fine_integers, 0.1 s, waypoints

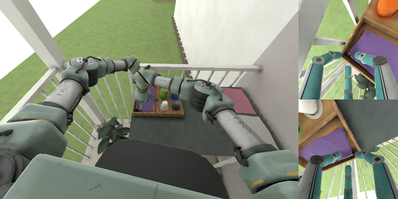R 516 152 115, 8 11 -99, -63 77 4, 40, tips 0 -28 147, 24 14 147, -24 14 147. L 727 212 115, 44 -3 -90, -32 -94 -13, 40, tips 0 28 147, 24 -14 146, -24 -14 146. Base. Head 12 52. Camera 98 16 707, 61 12 -79, 20 -98 0
51587,15230,11499,-10165,28508,1200,3982,0,-2808,14660,2388,1380,14653,-2424,1414,14669,72678,21222,11539,-29634,5380,-6920,3964,0,2766,14656,2439,-1371,14631,-2414,-1381,14647,0,0,0,2010,9012

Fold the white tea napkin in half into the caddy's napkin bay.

51557,14190,12139,-10316,28547,1122,5015,0,-3608,14660,3138,1780,14653,-3174,1815,14669,71661,21364,12404,-29620,5257,-6947,3978,0,2777,14654,2456,-1368,14626,-2431,-1378,14642,-12,102,-1,2029,9011
